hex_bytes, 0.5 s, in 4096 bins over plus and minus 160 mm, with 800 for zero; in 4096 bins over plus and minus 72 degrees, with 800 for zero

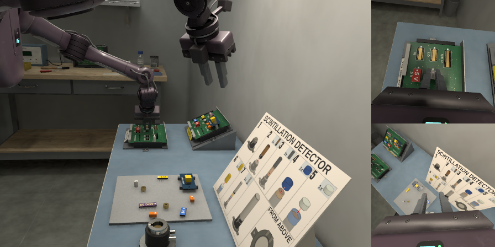R 78 129 714, 30 87 40, 80 0 -60, 31. L -160 471 1335, -6 86 51, 99 -1 12, 11. Base. Camera 1321, 1 32 95, 100 -4 0

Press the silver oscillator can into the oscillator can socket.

7EF8087F2800800800B857977F78A9800800800FEF800800800
